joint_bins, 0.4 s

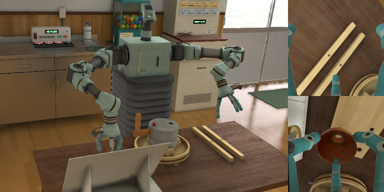R joints 87 53 -102 78 -116 84 14, 570 -403 107, 11 -1 -99, -97 21 -10, 65, tips 0 -40 147, 36 21 146, -34 20 146. L joints 98 65 -108 129 -156 90 31, 503 336 200, 56 15 -82, 81 -29 50, 142, tips 0 82 146, 71 -41 147, -71 -41 147. Torso joints 366. Base. Camera 1941 -907 958, -84 40 -36, 41 91 7

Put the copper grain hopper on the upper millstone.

151 126 123 161 124 148 153 90 128 128 128 128 128 128 128 128 128 127 128 128 128 127 127 129 255 128 128 128 128 128 128 128 128 128 129 128 128 128
